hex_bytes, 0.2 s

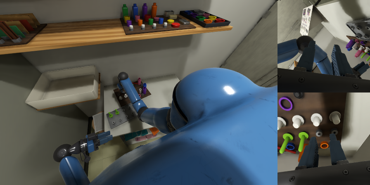R -150 696 564, -15 97 21, -83 -1 -56, 26. L -182 617 139, 83 36 43, -56 50 66, 36. Base. Head -38 52. Camera 1638, 0 79 61, 100 0 0

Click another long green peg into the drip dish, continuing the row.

69363483C8057F37F9B8A8008008008008008009E7800800800800800
